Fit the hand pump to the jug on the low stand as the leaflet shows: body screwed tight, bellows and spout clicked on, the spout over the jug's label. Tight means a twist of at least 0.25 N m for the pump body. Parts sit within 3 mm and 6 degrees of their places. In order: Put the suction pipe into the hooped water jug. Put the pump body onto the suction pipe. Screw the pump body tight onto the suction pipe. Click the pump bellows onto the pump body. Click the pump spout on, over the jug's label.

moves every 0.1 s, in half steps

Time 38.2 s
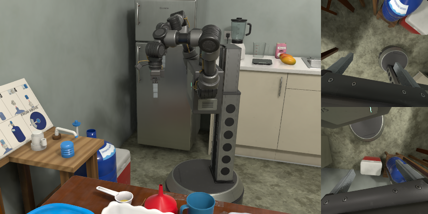C519 R504598724500600500505500400110e530533789 L494613623500600500495500600110e559544620

hold
hold
L501500498501500502500
L503498495
L504498493504498505500
L505498490504498507500e524506489
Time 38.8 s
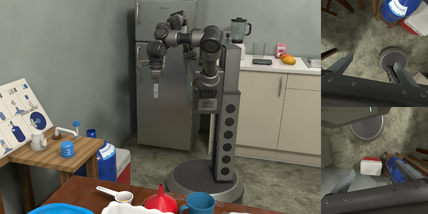C519 R504598724500600500505500400110e530533789 L494613622497600502494498600110e560545619

L509498487507498509500e532508487
L510498483507498510500e537512483
L510498483508498512500e541520476
L509500481510498514500e544522473
L509502481513498515500e550528471
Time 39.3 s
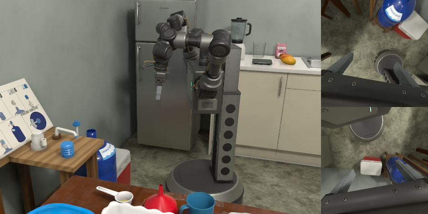C519 R504598724500600500505500400110e530533789 L497612618488599508493491599110e570548614

L509502481514498519500e553534468
L510504483514500521500e557540465
L508506483514500521500e554546464
L504508486517502522500e554552462
L501510489519502524500e552560462
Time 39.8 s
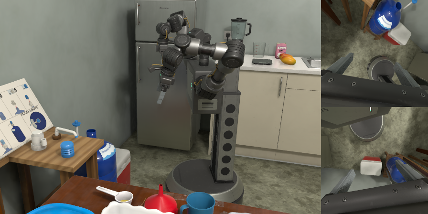C519 R504598724500600500505500400110e530533789 L498614614469592523497475597110e584559605

L496510495520504526500e549566461
L492510502520506527500e543572461
L488508508520508527500e537578460
L482508516523510529500e526582461
L476504524523512529500e518586462
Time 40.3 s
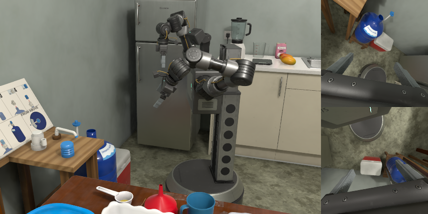C519 R504598724500600500505500400110e530533789 L495616615450576542512458590110e594578595

L471498531523514531500e506590461
L468492540522518533500e495594462
L467480551522524533500e479592462
L468466561520532534500e459588464
L472452568517540537500e438586466
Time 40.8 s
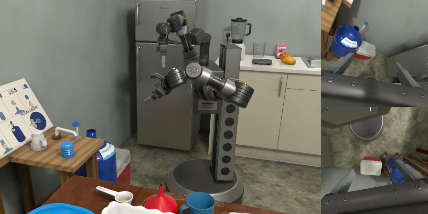C519 R504598724500600500505500400110e530533789 L488611628444550566543450575110e590601585

L476442576513546538500e416578470
L479436581511550538500e404562476
L481446587511548530500e390546486
L474466597513548511500e372534495
L466496607513544486500e359514507
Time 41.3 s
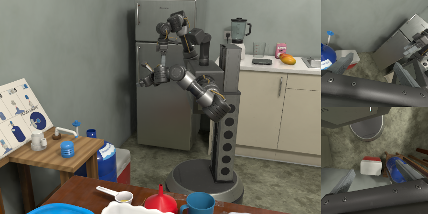C519 R504598724500600500505500400110e530533789 L482599650468530590579456543110e564616580

L460522615505538467500e352496519
L460536613496532457500e359476530
L461544605487524454500e371456543
L463550588477516457500e390444546
L463554569471506463500e410436551
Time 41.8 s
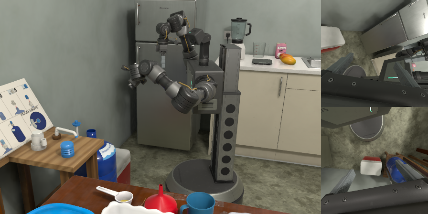C519 R504598724500600500505500400110e530533789 L471610676503544590566431531110e529609589

L465554554463500467500e424426553
L470552540458496470500e435422556
L472548527457492475500e448418558
L475546513454488478500e459416560
L477538498453484482500e469416561
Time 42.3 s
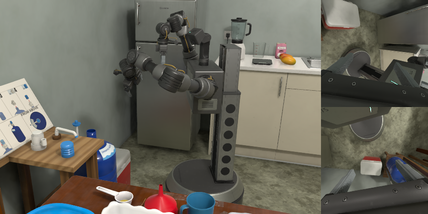C519 R504598724500600500505500400110e530533789 L464623683512572569546434560110e513589603

L479530485454482484500e479414564
L480520474455480488500e489418563
L482510466454478490500e495420564
L484500457457476494500e502426560
L484492452460476497500e508430556
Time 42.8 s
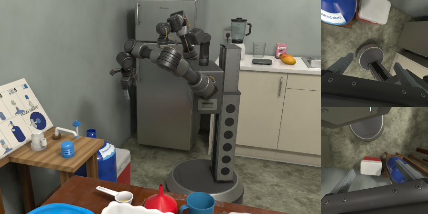C519 R504598724500600500505500400110e530533789 L459626675509592539526460588110e511569619

L488486451462476498500e513438552
L492480450465476500500e517442551
L495476452468478503500e518450547
L495474454472478504500e518456543
L498474457476480503500e517462537
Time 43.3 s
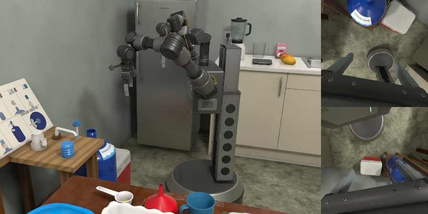C519 R504598724500600500505500400110e530533789 L457621662503599513506487599110e515555631

L500474463480482502500e516466533
L501476468482486503500e514474527
L501480475487488504500e512480521
L501484483490492503500
L501488489494494502500
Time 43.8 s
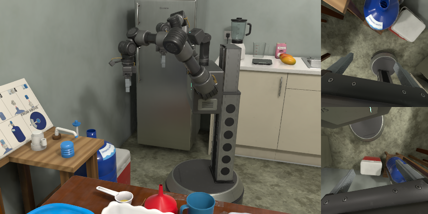C519 R504598724500600500505500400110e530533789 L457615656500600501496499600110e518549637

hold
L499498498498500501500
L500500500
hold
hold
hold
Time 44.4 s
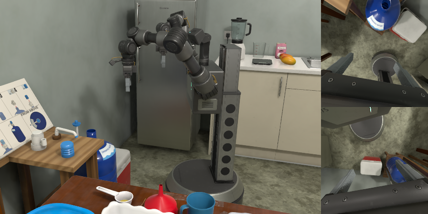C519 R504598724500600500505500400110e530533789 L457615655499600500495500600110e519548638

B501500504
B502500511
B503500519
B504500526
L501500498 B506500533
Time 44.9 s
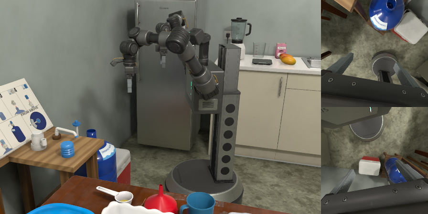C519 R503598721500600500510500400110e526533786 L460615649500600500490500600110e523548635

B507500540
L501500498 B508500547
B509500552
B511501558
R502500499 B512501564
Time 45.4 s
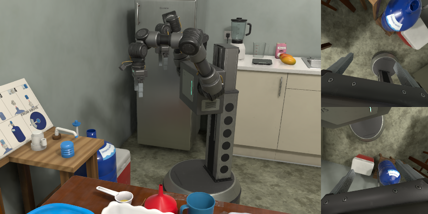C519 R504598706500600500527500404110e514533775 L475615628499600500473500596110e538548625

B512501567
L502500499500498500500 B512501571
B513501575
B514501579
B515501582
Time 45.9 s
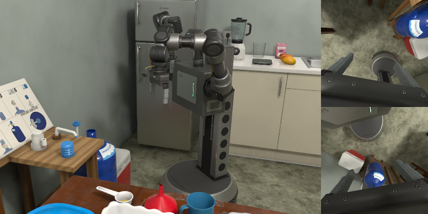C519 R509598688500600500550500413110e501533754 L499615605499600500449500586110e565548616

R499500498 B515501583
B515501585
B515501585
B515501584
B514501584
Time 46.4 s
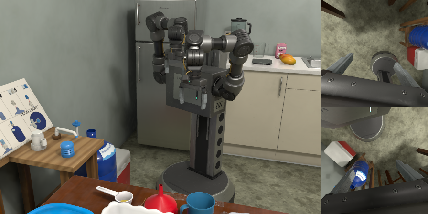C519 R522598664500600500576500435110e493533727 L541615583500600500423500564110e596548616

B514502584
B515502582
B514501576
B513501572
B512501570
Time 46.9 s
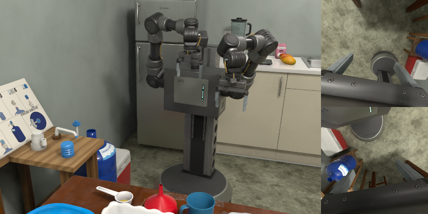C519 R538598650500600500591500458110e493533700 L579615577500600500409500541110e625548625

B512501566
B511501562
B510501557
B509501550
L498498501 B508501543
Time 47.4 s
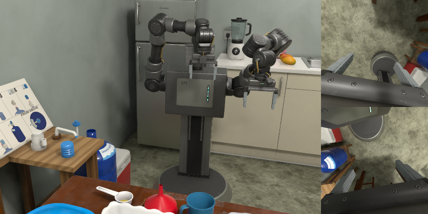C519 R556598641500600500598500482110e499533681 L614615580500600500401500517110e644548636

B506501538
B505501532
L498500501 B504501524
B503501516
R496500499 L496500499500502500500 B502501509
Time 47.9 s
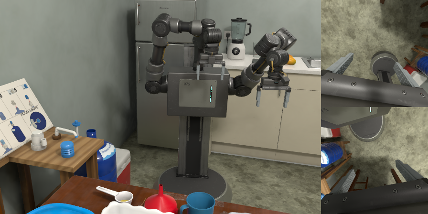C519 R564598639500600500600500492110e503533672 L627615584500600500400500507110e652548643

B503501503
B509501500
R500500500 B521501499
B533501497
L500504492502500499500 B544500495
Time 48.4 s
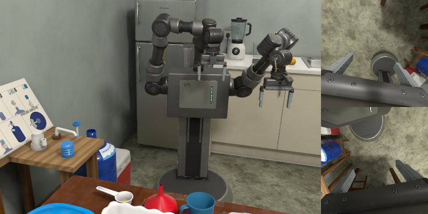C519 R565597631500600500600500494110e503533663 L629614578500600499400500505110e653548636

B552500494
B559500496
L500500500 B563500496
B566499496
B566499496
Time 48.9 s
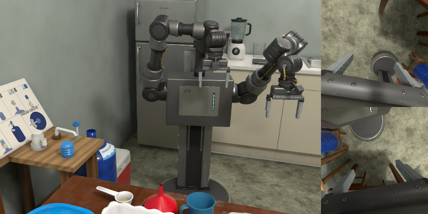C519 R563598599500600500600500494110e501533631 L626615545500600500400500506110e650548604

B563499498
B559499499
B553499499
B544499500
B535499501
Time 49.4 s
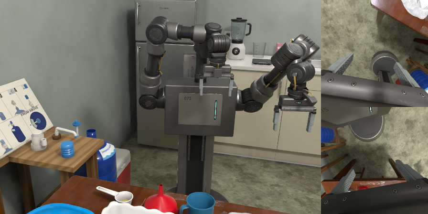C519 R560598568500600500600500493110e499533602 L624615514500600500400500506110e647548574

B523499501
B511499501
B503499500
B500499495
B501499488
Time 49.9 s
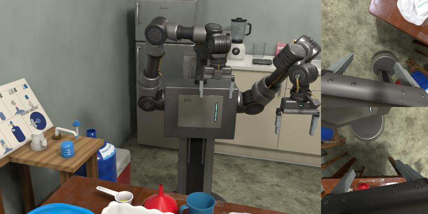C519 R559598563500600500600500493110e498533596 L622615508500600500400500507110e647548567

B503499480
B505499474
R498500499 L498500499 B506499469
L498500501 B506499463
B507499457
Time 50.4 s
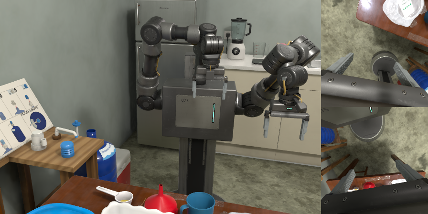C519 R550598560500600500598500482110e493533599 L608615499500600500402500517110e638548555

B508499452
L498500499 B510499448
B510499442
B511499437
L498498501 B512499434
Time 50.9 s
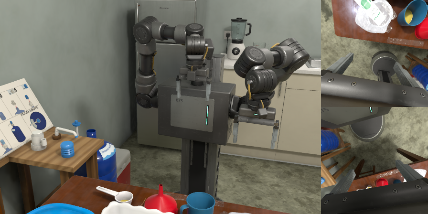C519 R533598556500600500593500462110e485533607 L576615485500600500407500537110e617548534

B512499430
R498500501 L498500501 B513498426
B513498423
B514498421
B514498420
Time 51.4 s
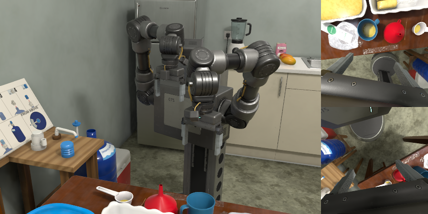C519 R508598558500600500578500438110e476533620 L530615478500600500421500562110e583548513

B514498418
B514498415
B515498414
B515498414
B515498414
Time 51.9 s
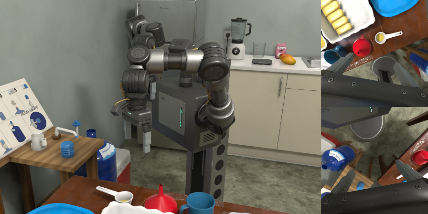C519 R485598567500600500558500418110e471533637 L482615484500600500442500582110e539548502

B514498416
B514498417
B514498416
B514498419
B513498422
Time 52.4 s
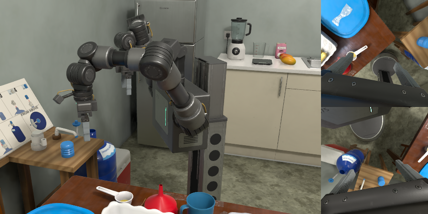C519 R461598586500600500526500404110e472533655 L431615508500600500474500596110e494548505

B513498424
B512498427
B511498430
B511498434
B510498438
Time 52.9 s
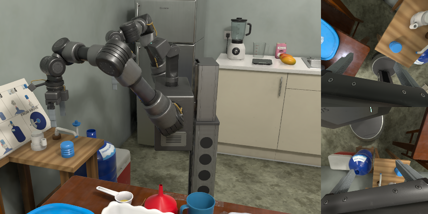C519 R449598604500600500502500400110e477533669 L401615536500600500498500600110e458548519

B509498442
B508498449
B508498452
B507498458
L499500498 B506498463
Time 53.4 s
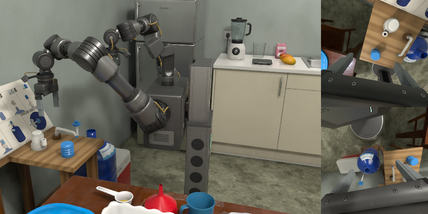C519 R443598620500600500482500402110e483533678 L382615564500600500518500598110e436548534

B504498469
R501498498 B503498474
L503498497 B503498479
B502498485
B500498492
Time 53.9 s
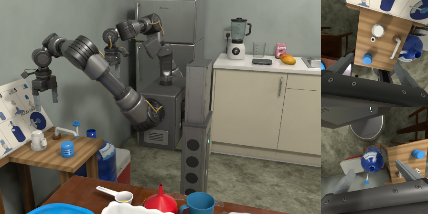C519 R441597628500600500472500404110e486533681 L374615578500600500528500596110e427548542

R501500498
hold
hold
hold
hold
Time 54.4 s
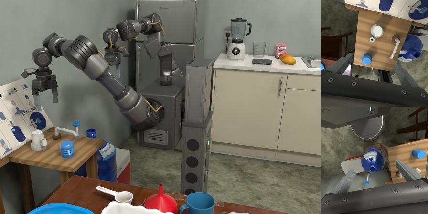C519 R441598629500600500472500404110e487533681 L374615579500600500528500596110e427548542

R500500500
hold
hold
R499502502500502500460 L498502501500502500475 B500500500
R492506509498508501460 L492510502500512500500e500500506
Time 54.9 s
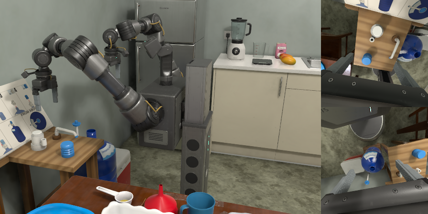C519 R441598629500600500471500404110e487533681 L374615579500600500529500596110e427548542

R481514520494516502460 L483520505500524500500e493502510
R462530540486530502460 L471534508500540500500e482510516
R444542560480544504464 L460548512500554500500e472518518
R432552574478556504500 L454558513500562500500e466526518
R424556578476562505500 L456562513500566500500e461532515
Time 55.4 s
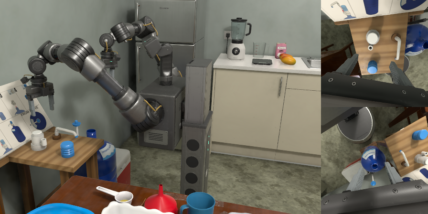C519 R430606640496599488443488418050e475539700 L366625581500600500563500578085e421552546

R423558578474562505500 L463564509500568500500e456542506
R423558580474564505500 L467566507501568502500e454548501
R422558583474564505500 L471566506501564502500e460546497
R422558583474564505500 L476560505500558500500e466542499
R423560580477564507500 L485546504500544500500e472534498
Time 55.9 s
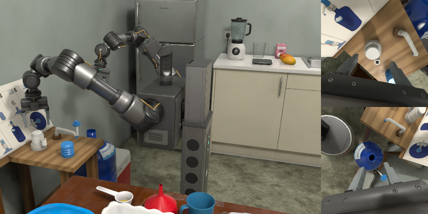C519 R410621661481594472410472466050e466556728 L358641583500600500595500531085e411563548

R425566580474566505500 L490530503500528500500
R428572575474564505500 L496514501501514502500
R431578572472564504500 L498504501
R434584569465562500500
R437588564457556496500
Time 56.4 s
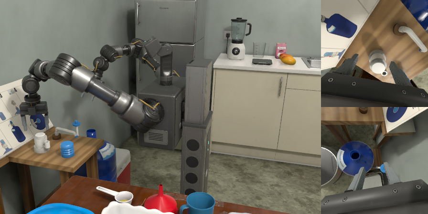C519 R392640680461586466409470528050e463577747 L357646583500600500598500518085e409565547

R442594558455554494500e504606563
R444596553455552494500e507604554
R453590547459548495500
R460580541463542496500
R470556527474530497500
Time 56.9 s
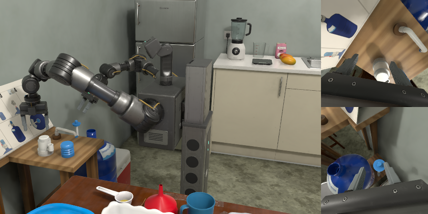C519 R380662692450575457428491569050e465603760 L357646583500600500598500518085e409566547

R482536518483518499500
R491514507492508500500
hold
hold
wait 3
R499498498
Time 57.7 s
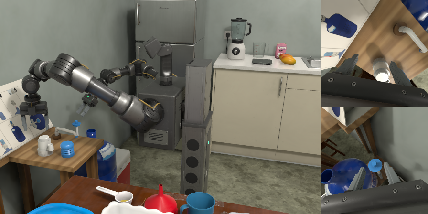C519 R376669696445571455437500577050e465609761 L357646583500600500598500518085e409566547

hold
hold
hold
R496510495500500500495 L515500485
R491522490 L531500470
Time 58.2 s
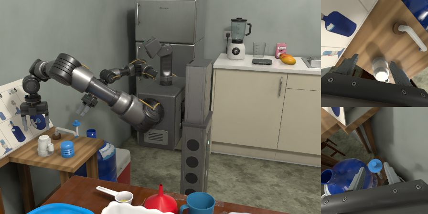C519 R376670695445571455437500577050e465609761 L358646581500600500598500518085e409565546

R485532484 L548500449
R482532482 L556504440500500500495
R485532484 L548514449
R487526489 L532526468
R487522491 L516536485499500498500
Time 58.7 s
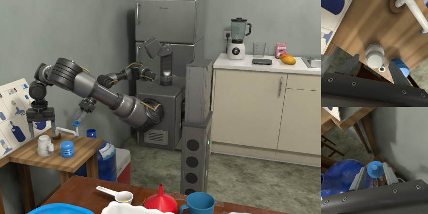C519 R372678691445571455437500577045e460614758 L369649570499600500598501518080e414566529

R489518491 L507536494
R494510493 L501524498
R498504499 L500508500
hold
R500500500500500500494 L501498502500500500494
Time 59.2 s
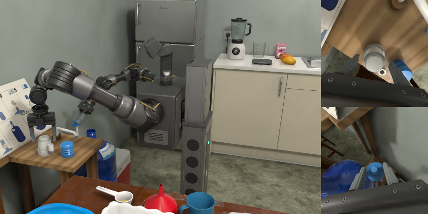C519 R370679690445571455437500577045e458615756 L370653570500600500598500518080e413569527

hold
hold
R502500499500500500494 L500500500500500500494
hold
R501500502500500500494 L500500500500500500494
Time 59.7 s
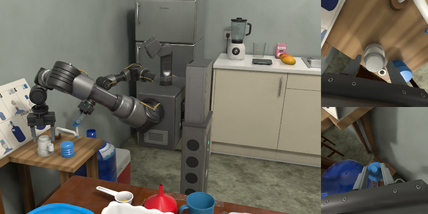C519 R371680690445571455437500577028e458616756 L370653570500600500598500519063e413569527

hold
R500500500500500500494 L500500500500500500494
hold
R502498499500500500494 L500500500500500500494
R500498500
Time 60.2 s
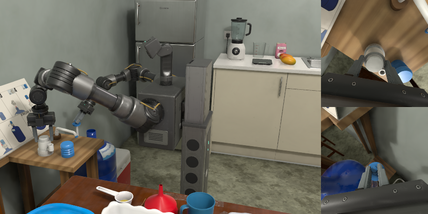C519 R371680690445571455437500577017e458616756 L369653570500600500598500518055e413569527

R500498500500500500494
hold
R500500500500500500494 L502500499500500500494
R500500500
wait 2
R500474500 L500478500e510482505
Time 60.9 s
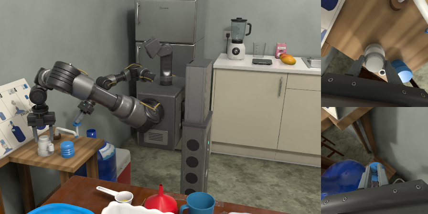C519 R371679690446571455437500577016e458615756 L370653570500600500598500519055e413569527

R500444500 L501456502
R500412500 L505436509500496500500
R502396499 L509436518500490500500
R500388500e510428493 L510450526500480500500
R500384500 L511466532500472500500
